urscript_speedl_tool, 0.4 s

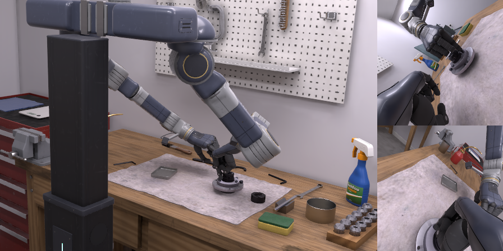R 143 616 1630, 0 100 0, -83 0 55, 0, tips 21 44 80, 18 45 124, 6 43 74, -10 40 66, -22 39 60. L 125 621 1788, 52 86 -1, -67 41 62, 8, tips 17 -31 106, 18 -64 107, 7 -44 74, -10 -40 66, -21 -39 59. Base. Camera 677, 1 26 97, 100 -4 0

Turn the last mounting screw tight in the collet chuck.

speedl(in_tool([0.007, 0.001, 0.000, -0.01, 0.01, 2.09]), a=5) # right
rq_move(255) # right
set_thumb([0.000, 0.000, 0.000]) # right
set_index([0.000, 0.005, 0.002]) # right
set_middle([0.000, 0.000, 0.000]) # right
set_ring([0.000, 0.000, 0.000]) # right
set_little([0.000, 0.000, 0.000]) # right
speedl(in_tool([0.001, -0.001, 0.000, 0.00, 0.00, 0.00]), a=5) # left
rq_move(233) # left
set_thumb([0.000, 0.000, 0.000]) # left
set_index([0.000, 0.000, 0.000]) # left
set_middle([0.000, 0.000, 0.000]) # left
set_ring([0.000, 0.000, 0.000]) # left
set_little([0.000, 0.000, 0.000]) # left
set_base([0.000, 0.000, 0.000])
